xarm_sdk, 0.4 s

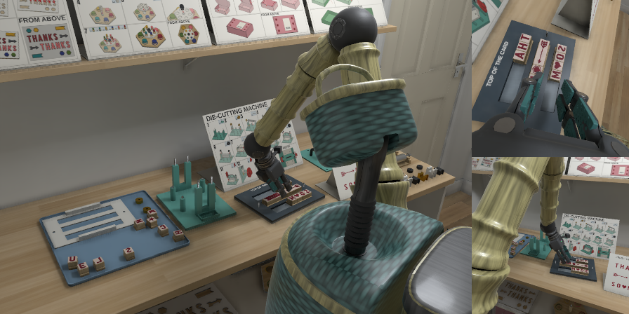R 561 -503 93, -10 -52 -85, -98 19 0, 36. Camera -225 672 914, 58 -68 -45, -75 -66 3
arm.set_servo_cartesian([561.0, -503.2, 93.0, -179.8, -32.0, -100.9])
arm.set_gripper_position(272)

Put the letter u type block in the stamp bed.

arm.set_servo_cartesian([597.2, -407.6, 93.3, -180.3, -32.1, -103.9])
